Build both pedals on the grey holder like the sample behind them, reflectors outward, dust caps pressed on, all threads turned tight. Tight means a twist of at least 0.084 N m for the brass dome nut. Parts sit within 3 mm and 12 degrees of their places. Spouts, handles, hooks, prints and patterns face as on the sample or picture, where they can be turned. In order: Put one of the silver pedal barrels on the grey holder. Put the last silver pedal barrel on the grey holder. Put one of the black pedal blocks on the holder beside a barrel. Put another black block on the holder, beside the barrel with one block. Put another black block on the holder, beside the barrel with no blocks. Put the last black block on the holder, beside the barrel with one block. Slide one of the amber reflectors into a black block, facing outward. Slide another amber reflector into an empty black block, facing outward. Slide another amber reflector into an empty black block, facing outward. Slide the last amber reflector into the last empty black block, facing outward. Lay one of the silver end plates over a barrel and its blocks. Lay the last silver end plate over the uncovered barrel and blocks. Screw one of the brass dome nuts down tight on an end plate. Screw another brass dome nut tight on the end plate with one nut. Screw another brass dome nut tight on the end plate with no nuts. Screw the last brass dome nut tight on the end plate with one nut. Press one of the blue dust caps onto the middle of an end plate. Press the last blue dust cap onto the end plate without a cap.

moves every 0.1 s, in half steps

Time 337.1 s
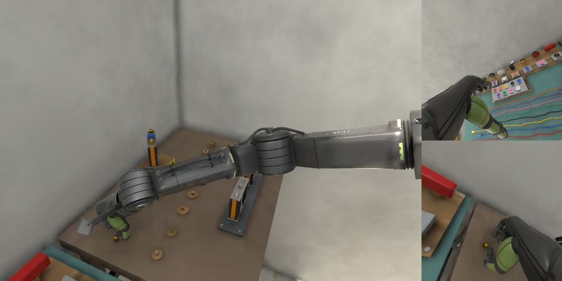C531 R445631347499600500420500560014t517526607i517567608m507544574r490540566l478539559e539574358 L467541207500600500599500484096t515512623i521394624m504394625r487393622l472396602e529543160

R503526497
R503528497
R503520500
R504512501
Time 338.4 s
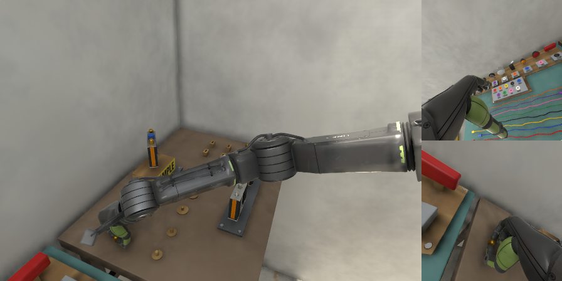C531 R446637347499600500420500560005t517531607i518559608m507544574r490540566l478539559e539576356 L467541207500600500599500484096t515512623i521394624m504394625r487393622l472396602e529543160

Rt500499499i500499499
Rt501503498i501497498m500500499r500501499
R501498501t501507496i501494496m500500497r500500497l501500497
Rt501509496i502492496
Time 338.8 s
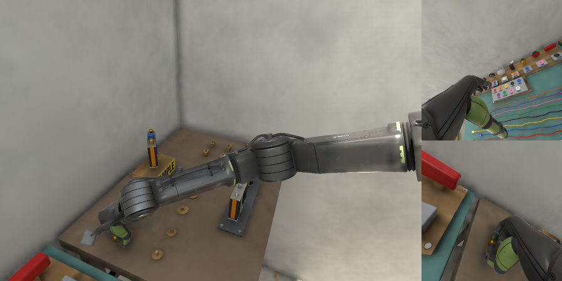C531 R446637347499600500420500560003t518533606i518558607m507544572r490540565l479539559e539576356 L467541207500600500599500484096t515512623i521394624m504394625r487393622l472396602e529543160

R503490500m500500497r500500497
R504478501500498500500t501508497i502491496m500500497r500500497l501501498
R507460504500494500500i501491496m500500497l501501498
R513446510500488500500t501509496m500500497r500500497l500500498
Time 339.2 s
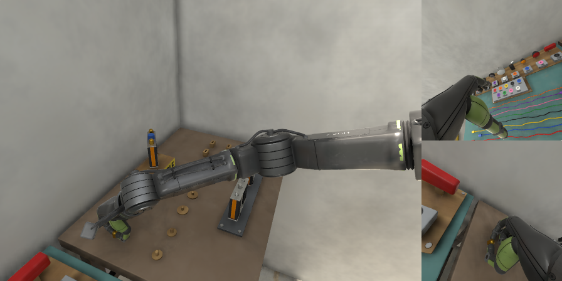C531 R446631347499600500418500557002t517534606i519557608m507544568r490540561l479540555e540575358 L467541207500600500599500484096t515512623i521394624m504394625r487393622l472396602e529543160

R529436519500482500500m500500497l500500498
R546430530500478500500i501491495m500500497r500501497l500500498e540472574
R560432538500476500500
R571438545499476499500m500501498l500501498
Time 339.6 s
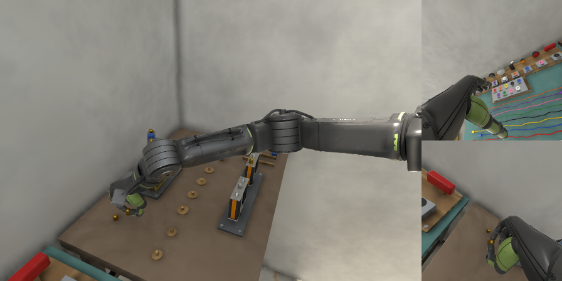C531 R456617354499600501410499543002t517534606i519557608m507544565r490541558l479540553e548570373 L467541207500600500599500484096t515512623i521394624m504394625r487393622l472396602e529543160

R578448549499474499500
R581456552499474499500m500501498r500501499
R583462551499474499500
R585466553499474499500
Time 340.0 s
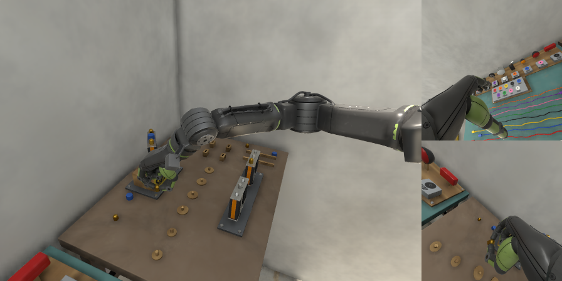C531 R473608365499600500403499526002t517534606i519557608m507545563r490541557l478541551e566564389 L467541207500600500599500484096t515512623i521394624m504394625r487393622l472396602e529543160

R586472554499474499500r499501499l500501499
R585474556499474499500
R586476554499476499500
R586480554500476500500
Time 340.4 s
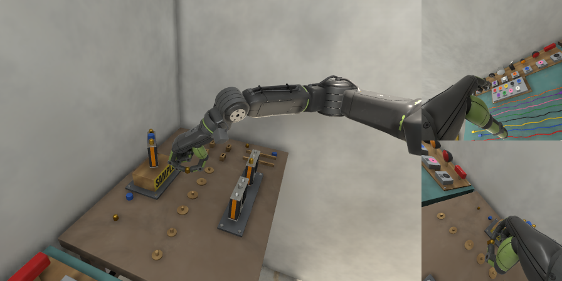C531 R491603377500600500400500507002t517534606i519557608m507545563r490542556l478542551e586557399 L467541207500600500599500484096t515512623i521394624m504394625r487393622l472396602e529543160

R588482556500474500500
R588484556499474499500
R586486554499474499500
R586490554500474500500
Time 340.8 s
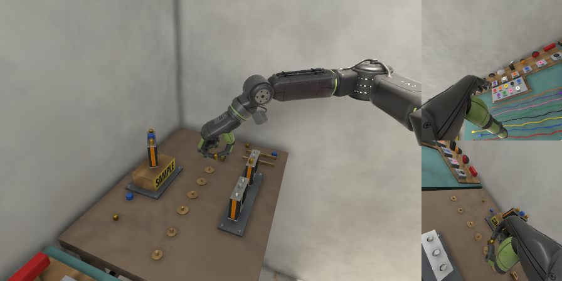C531 R507601388500600500400500490002t517534606i519557608m507545563r490542556l478542550e607546402 L467540207500600500599500484096t515512623i521394624m504394625r487393622l472396602e529543160

R588492556500476500500
R589496554499476499500
R588498553499474499500
R585502553500474500500e549478486
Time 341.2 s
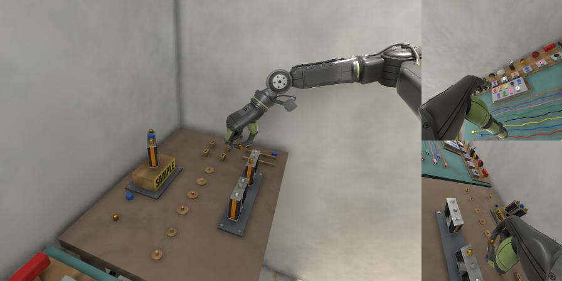C531 R526600401500600499404500472002t517534606i519557608m507545563r490542556l478542550e621535399 L467540207500600500599500484096t515512623i521394624m504394625r487393622l472396602e528543160

R576506547500478500500
R565512536500484500500
R547518526500490500500
R526522513
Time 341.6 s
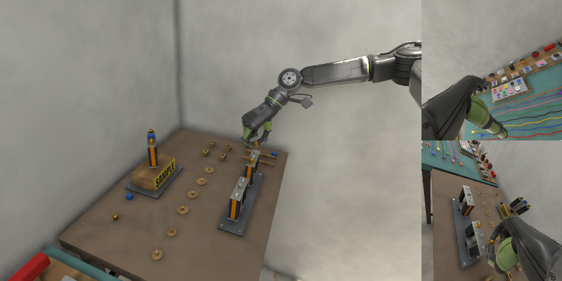C531 R540604410499600499408499461002t517534606i519557608m507545563r490542556l478542550e628533397 L467540208500600500599500484096t515512623i521394624m504394625r487393622l472396602e528543160

R511518505
hold
hold
hold
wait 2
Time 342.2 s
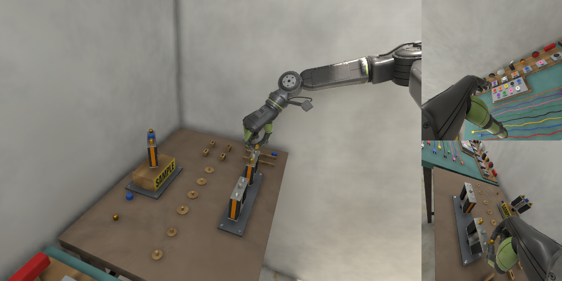C531 R540606410499600499408499461002t517534606i519557608m507545563r490542556l478542550e628533397 L467541207500600500599500484096t515512623i521394624m504394625r487393622l472396602e528543160

Rt503509496r500501500
hold
R500498494
hold
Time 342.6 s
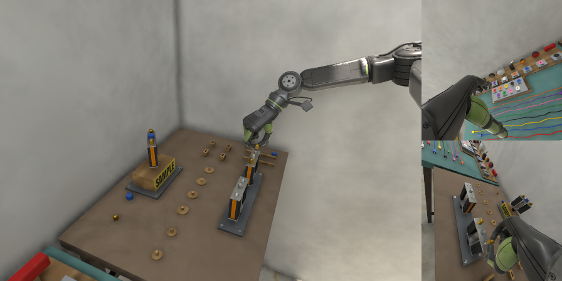C531 R540606410499600499408499461002t518534606i518557608m507545563r490543556l478542550e628533397 L467541208500600500599500484096t515512623i521394624m504394625r487393622l472396602e528543160

R501496496
hold
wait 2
R503500500
R503504500500500503500
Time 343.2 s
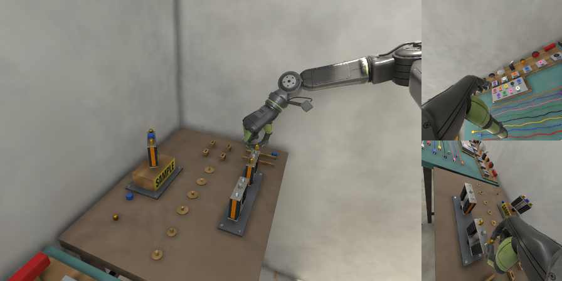C531 R540606410499600499408499461002t518534606i518557608m507545563r490543556l478542550e628533397 L467541207500600500599500484096t515512623i521394624m504394625r487393622l472396602e528543160

R501506499502500504500
R501506499
R501508499
R503510497
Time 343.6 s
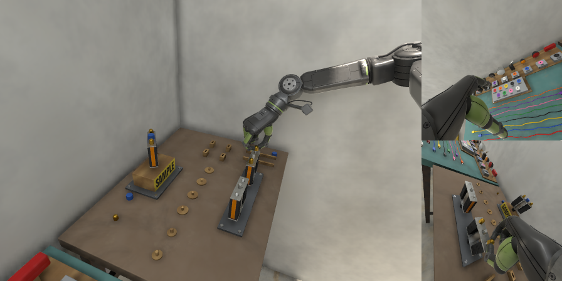C531 R540608410498600500408498461002t518534606i518557608m507545563r490543556l478542550e628534397 L467541207500600500599500484096t515512623i521394624m504394625r487393622l472396602e528543160

R503508497
R501504499
hold
hold
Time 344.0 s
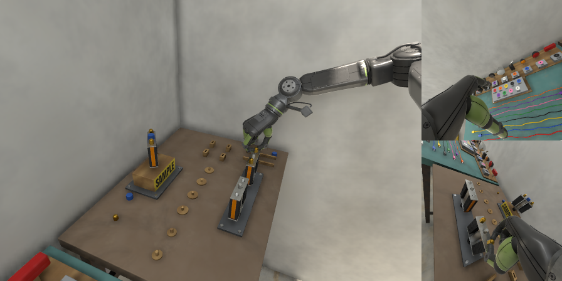C531 R540609410498600500408498461002t519534606i518557608m507545563r490543556l478542550e628534397 L467541207500600500599500484096t515512623i521394624m504394625r487393622l472396602e528543160

hold
R503500497500512500500
R504500498500524500500
R504500498500528500500
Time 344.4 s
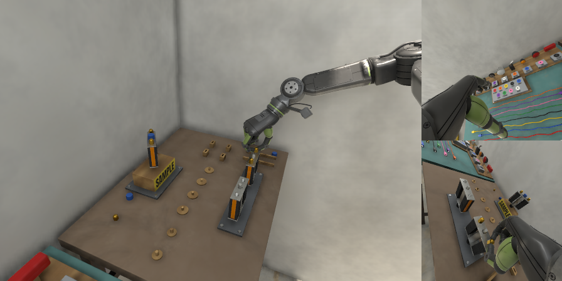C531 R540609410498600500404498471002t519534606i518557608m507545563r490543556l478542550e629533397 L467541207500600500599500484096t515512623i521394624m504394625r487393622l472396602e528543160

R504500498500530500500
R504502498500530500500
R504502498501530499500
R506502497501530499500
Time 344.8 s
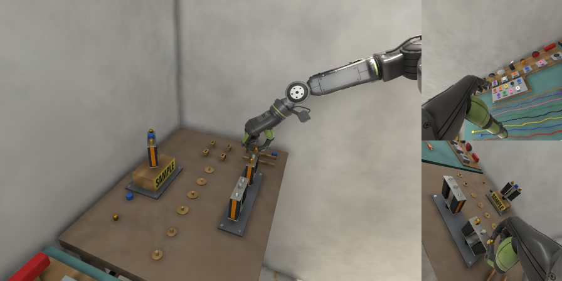C531 R541609410498600501400498493002t519534606i518557608m507545563r490543556l478542550e630528396 L467541207500600500599500484096t515512623i521394624m504394625r487393622l472396602e528543160

R506500497500528500500
R504500498500516500500
R504500498500506500500
hold
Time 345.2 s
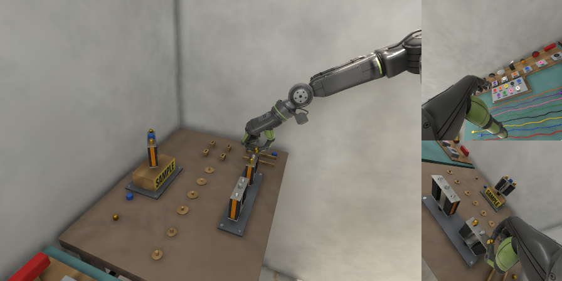C531 R541609411498600501400498503002t519534606i518557608m507545563r490543556l478542550e630524395 L467541207500600500599500484096t515512623i521394624m504394625r487393622l472396602e528543160

hold
Rt500507497i501493497
Rt500502499i500497499
Rt500499500i500501500
Rt501496502i500503500
R503500497t500494502i499505500
Rt499495501i499506500m500499505r500498504l500499503
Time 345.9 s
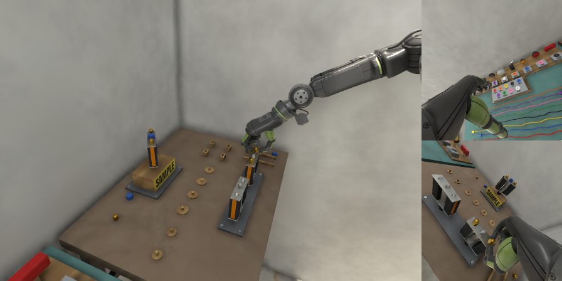C531 R541610410498600501400498503009t518529608i518562608m507545563r490543556l478542551e630524395 L467541207500600500599500484096t515512623i521394624m504394625r487393622l472396602e528543160

Rt499499499i499505500m500499506r500499504
Ri500502500m500500506r500498507l501498506
Rm500500506l501499503
R500496497499500499500t500501499m499500505r500500503
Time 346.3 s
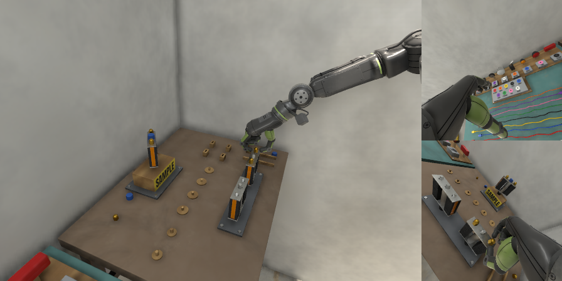C531 R541610410498600501400498503010t518529607i518565608m507544571r490540563l479540556e630524395 L467541207500600500599500484096t515512623i521394624m504394625r487393622l472396602e528543160

R498496493497500497500m499499504r500500502l500500502
R498498476r500500502
R500498465m500500501
R515496484r500500501l500500502
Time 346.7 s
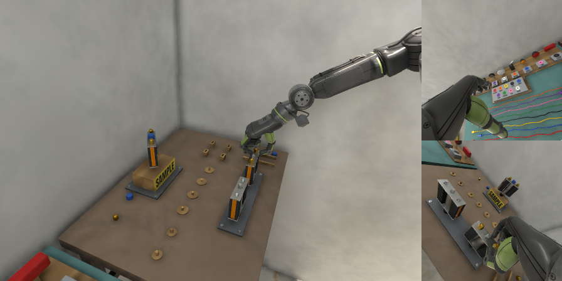C531 R541610406500600499400500503009t518530606i518565608m506543574r490540565l478540558e629523395 L467541207500600500599500484096t515512623i521394624m504394625r487393622l472396602e528543160

R526496513r500500501
R518498539
R500498547
R484500540
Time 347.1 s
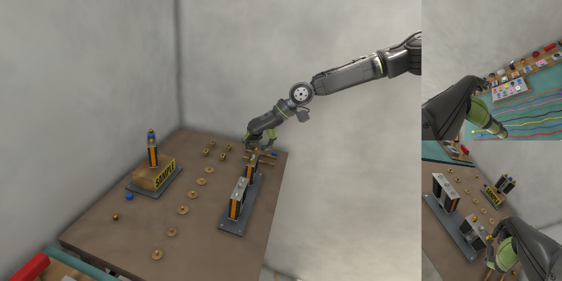C531 R543610413500600500400500503010t518530606i518566608m506544574r490540566l478539559e631525395 L467541207500600500599500484096t515512623i521394624m504394625r487393622l472396602e528543160

R471500511i500498499
R471498478
R482496455
R504496449
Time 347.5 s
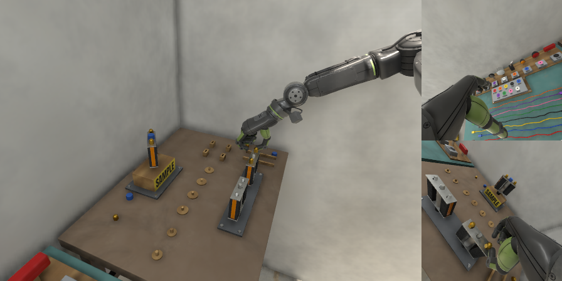C531 R538610411500600500400500503011t510528607i518565608m506544574r490540566l478540559e628526396 L467540208500600500599500484096t515512623i521394624m504394625r487393622l472396602e528543160

R520498450
R526496475t508502499
R532496516
R518498542t500501500
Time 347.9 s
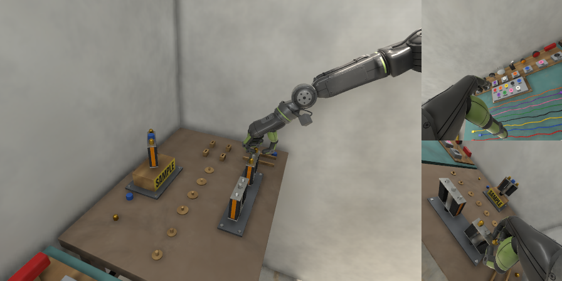C531 R543609407500600500400500503009t519530606i518565608m506544574r490540566l478540559e631523394 L467541207500600500599500484096t515512623i521394624m504394625r487393622l472396602e529543160

R501500548t499500500
R485500539
R471500511
R473498480
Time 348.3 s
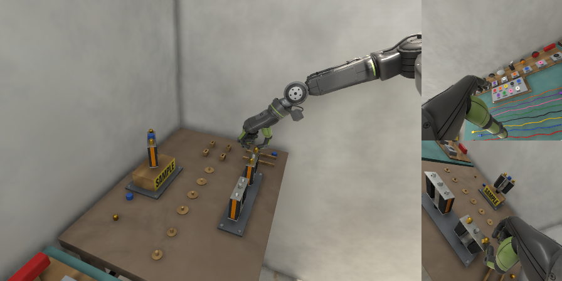C531 R539610414500600499400500503009t518530606i518565608m506544574r490540566l478540559e629528396 L467540208500600500599500484096t515512623i521394624m504394625r487393622l472396602e528543160

R483496454
R504494449
R520496450t506500500
R528496474t508501499
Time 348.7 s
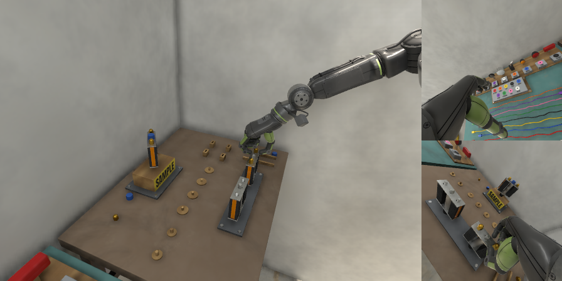C531 R541610406499600499400499503010t517529607i518565608m506544574r490540566l478540559e629524395 L467540208500600500599500484096t515512623i521394624m504394625r487393622l472396602e528543160

R530496515
R517500541
R500500550t499500500
R484500540
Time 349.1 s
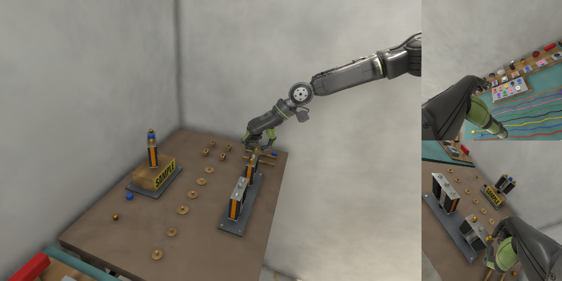C531 R542610413500600500400500503010t518529606i518565608m506544574r490540566l478540559e631526395 L467541207500600500599500484096t515512623i521394624m504394625r487393622l472396602e528543160

R471500511
R474498478
R485496455
R504494449t501500500
